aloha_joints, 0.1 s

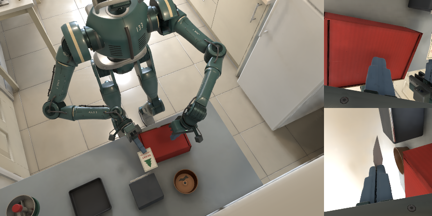R joints 34 40 -60 115 -26 -53 -12, 555 -121 130, 97 18 -14, -15 0 -99, 0. L joints 87 21 -89 69 -74 72 40, 555 24 136, -3 -42 -91, -9 -90 42, 0. Torso joints 387. Base. Camera 906 -219 1217, -41 21 -88, 43 90 2
[1.525, 0.365, -1.550, 1.203, -1.287, 1.265, 0.693, 0.00, 0.599, 0.705, -1.055, 2.014, -0.448, -0.921, -0.214, 0.00, 0.387, 0.000, 0.000, 0.000]

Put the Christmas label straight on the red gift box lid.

[1.527, 0.365, -1.549, 1.203, -1.286, 1.266, 0.693, 0.00, 0.594, 0.576, -1.106, 2.061, -0.467, -1.106, -0.279, 0.03, 0.387, 0.000, 0.000, 0.000]
